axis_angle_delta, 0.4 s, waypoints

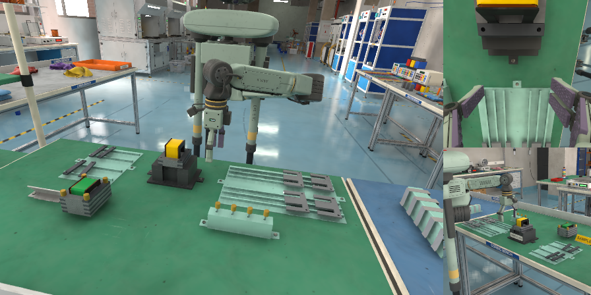R 589 42 104, 0 0 -100, -100 0 0, 104. Base. Camera 1325 186 466, -90 -14 -42, -18 98 6

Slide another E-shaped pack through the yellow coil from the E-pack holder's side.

position: -4.0 16.0 -2.2; rotation: 0.94 0.35 0.06 0.3
